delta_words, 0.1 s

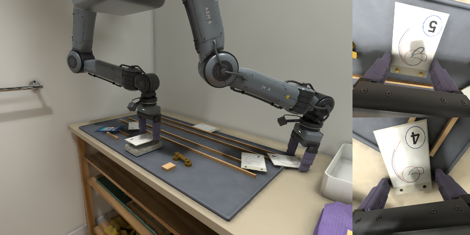R 439 349 684, -9 99 9, 7 -9 99, 94. L -105 307 806, 1 100 0, -70 0 72, 79. Base. Camera 372, 0 28 96, 100 -1 0

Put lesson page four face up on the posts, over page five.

R down 2 tipaway 0 L right 1 down 3 close 8 B500500500
